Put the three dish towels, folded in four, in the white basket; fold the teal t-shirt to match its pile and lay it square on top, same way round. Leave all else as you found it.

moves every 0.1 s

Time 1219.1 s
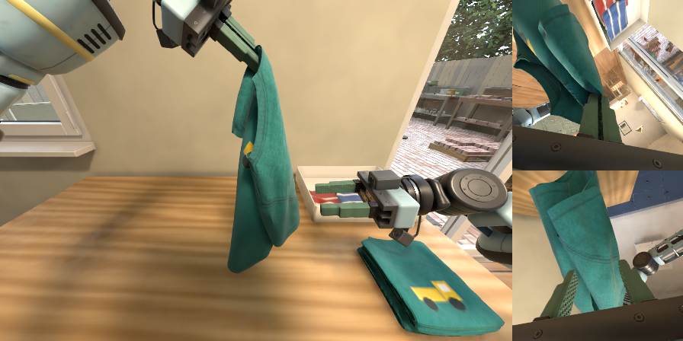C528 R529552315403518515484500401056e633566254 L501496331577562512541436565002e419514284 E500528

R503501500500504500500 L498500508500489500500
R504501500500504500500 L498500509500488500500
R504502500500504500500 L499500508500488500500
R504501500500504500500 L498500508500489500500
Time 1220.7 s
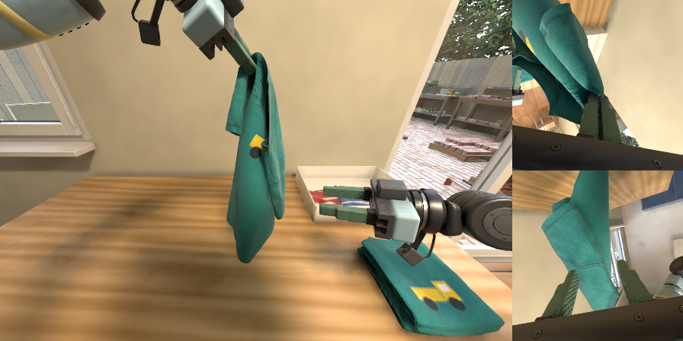C528 R532555318411519542457500410053e638560246 L497496344552562559489436576002e414506278 E500528

R494501504500506499500 L497501506500489500500
R494501504499506499500e500490504 L497501507500488500500
R494501504499506500500e497491506 L497500507500488500500
R495501504500506500497e498495505 L497500506500489500500e508499502
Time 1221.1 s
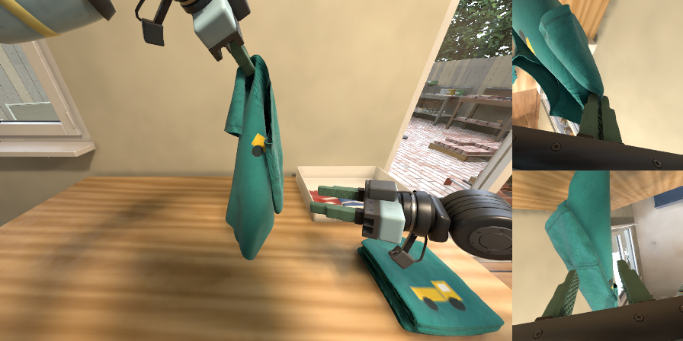C528 R529555319416520550449500414053e638556248 L495497347541562567477436573002e416503277 E500528

R494501504500506500500e498499506 L497500506501489500500
R494502504500506500500e495502508 L497501507500488500500
R494501504500506500500 L497499506500488500500e510498501
R495501504500506500500 L497500505500489500500e511502504
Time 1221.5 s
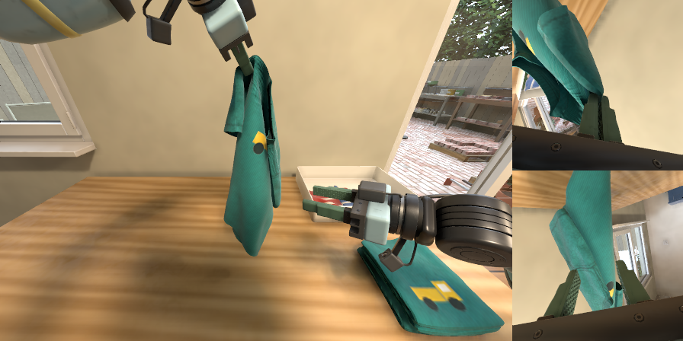C528 R527556321421520558441500419050e636557251 L494497350529562573465436568002e420502278 E500528

R495502505499506500500 L497501506500489500500e511501503
R495500505500507500497 L497500506501488500500
R495501504500507499500 L497500506501488500500
R495501504500506500500 L497501506500488500500
